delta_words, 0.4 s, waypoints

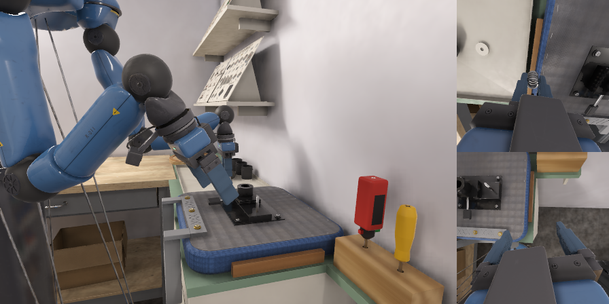R -22 148 468, 47 85 24, 46 0 -89, 94. L -1 253 976, 6 100 0, 22 -1 -98, 24. Base. Camera 368, 0 17 98, 100 -1 0

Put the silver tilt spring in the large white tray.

R right 0 L right 6 down 47 away 70 ccw 2 tipleft 3 close 24 B500500500
